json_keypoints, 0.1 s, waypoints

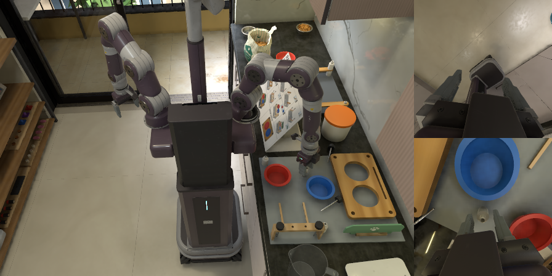R -126 -446 56, -9 -8 -99, -64 77 0, 46. L 238 369 120, 0 0 -100, 64 -77 0, 94. Base. Camera -928 -27 1260, 64 1 -77, -4 -100 -4
{"right": {"points": [-115.2, -436.8, 175.4, -105.1, -471.3, 56.3, -147.3, -421.0, 56.2]}, "left": {"points": [237.6, 368.3, 240.3, 274.3, 324.9, 120.3, 201.6, 412.7, 120.4]}, "base": [0.0, 0.0, 0.000]}

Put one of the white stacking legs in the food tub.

{"right": {"points": [-115.9, -437.7, 154.8, -105.8, -472.4, 35.8, -148.4, -422.5, 35.7]}, "left": {"points": [238.3, 368.6, 240.0, 275.0, 325.2, 119.9, 202.2, 413.0, 120.1]}, "base": [0.5, 0.0, 0.000]}
